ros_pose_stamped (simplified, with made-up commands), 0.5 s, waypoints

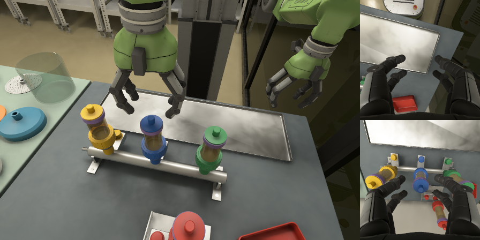R 612 -164 251, 1 -1 -100, 6 100 -1, 60, tips 19 -38 147, 18 38 147, -18 38 147, -18 -38 147. L 460 199 146, 0 1 -100, -4 100 1, 60, tips 19 38 147, 18 -38 147, -18 -38 146, -18 38 147. Base. Camera 879 -109 518, -65 1 -76, -4 100 4
right_pose: {position: {x: 0.6122, y: -0.1636, z: 0.2512}, orientation: {x: 0.030, y: 1.000, z: -0.003, w: 0.003}}
right_gripper: {position: 0.0595}
right_thumb: {thumb_x: 0.0188, thumb_y: -0.0375, thumb_z: 0.1466}
right_index: {index_x: 0.0184, index_y: 0.0380, index_z: 0.1468}
right_middle: {middle_x: -0.0184, middle_y: 0.0377, middle_z: 0.1466}
right_ring: {ring_x: -0.0184, ring_y: -0.0376, ring_z: 0.1466}
left_pose: {position: {x: 0.4600, y: 0.1987, z: 0.1459}, orientation: {x: -0.021, y: 1.000, z: 0.003, w: 0.003}}
left_gripper: {position: 0.0600}
left_thumb: {thumb_x: 0.0188, thumb_y: 0.0378, thumb_z: 0.1469}
left_index: {index_x: 0.0184, index_y: -0.0382, index_z: 0.1466}
left_middle: {middle_x: -0.0184, middle_y: -0.0378, middle_z: 0.1465}
left_ring: {ring_x: -0.0184, ring_y: 0.0378, ring_z: 0.1467}
base: {forward: 0.0000, left: 0.0000, turn_left: 0.000}

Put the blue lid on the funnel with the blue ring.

right_pose: {position: {x: 0.5065, y: -0.1879, z: 0.1936}, orientation: {x: 0.030, y: 1.000, z: -0.002, w: 0.002}}
right_thumb: {thumb_x: 0.0188, thumb_y: -0.0376, thumb_z: 0.1466}
right_index: {index_x: 0.0184, index_y: 0.0382, index_z: 0.1468}
right_middle: {middle_x: -0.0184, middle_y: 0.0376, middle_z: 0.1464}
right_ring: {ring_x: -0.0184, ring_y: -0.0377, ring_z: 0.1465}
left_pose: {position: {x: 0.4597, y: 0.1986, z: 0.1460}, orientation: {x: -0.021, y: 1.000, z: 0.003, w: 0.003}}
left_gripper: {position: 0.0595}
left_thumb: {thumb_x: 0.0189, thumb_y: 0.0375, thumb_z: 0.1469}
left_index: {index_x: 0.0184, index_y: -0.0383, index_z: 0.1468}
left_middle: {middle_x: -0.0184, middle_y: -0.0378, middle_z: 0.1469}
left_ring: {ring_x: -0.0184, ring_y: 0.0381, ring_z: 0.1470}
base: {forward: 0.0001, left: -0.0002, turn_left: 0.000}
